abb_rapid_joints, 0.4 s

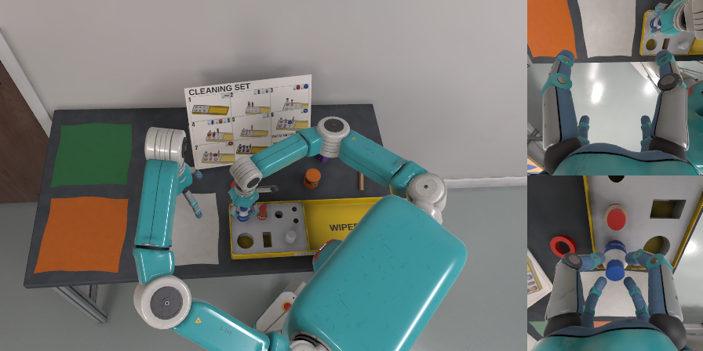R joints 76 22 -65 87 77 -96 -15, 445 -25 912, 0 0 -100, -3 100 0, 42, tips 0 -27 123, 27 0 123, 0 28 123, -27 0 123. L joints 111 48 -70 72 -69 110 -37, 491 174 1222, 0 0 -100, 0 -100 0, 126, tips 0 73 123, 73 0 123, 0 -73 123, -73 0 123. Torso joints 442. Base. Camera 87 436 2167, 27 -41 -87, -75 -66 8
T_ROB_R: MoveAbsJ [76.1,22.1,-64.9,87.0,76.5,-95.6,-15.1], vmax, fine, tool0;
T_ROB_R: g_MoveTo 41.8;
T_ROB_R: Set_thumb [0.0,-27.5,122.7];
T_ROB_R: Set_index [27.4,0.0,122.7];
T_ROB_R: Set_middle [0.0,27.7,122.7];
T_ROB_R: Set_ring [-27.4,0.0,122.7];
T_ROB_L: MoveAbsJ [111.2,47.7,-69.8,71.6,-69.0,110.4,-37.1], vmax, fine, tool0;
T_ROB_L: g_MoveTo 126.1;
T_ROB_L: Set_thumb [0.0,72.7,123.1];
T_ROB_L: Set_index [72.8,0.0,123.1];
T_ROB_L: Set_middle [0.0,-72.8,123.1];
T_ROB_L: Set_ring [-72.8,0.0,123.1];
Set_torso [442.2];
Set_base [0.0,0.0,0.0];

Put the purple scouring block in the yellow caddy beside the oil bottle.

T_ROB_R: MoveAbsJ [77.2,28.3,-61.3,93.8,80.4,-99.6,-15.0], vmax, fine, tool0;
T_ROB_R: g_MoveTo 45.8;
T_ROB_R: Set_thumb [0.0,-29.7,122.7];
T_ROB_R: Set_index [29.0,0.0,122.7];
T_ROB_R: Set_middle [0.0,29.8,122.7];
T_ROB_R: Set_ring [-29.5,0.0,122.7];
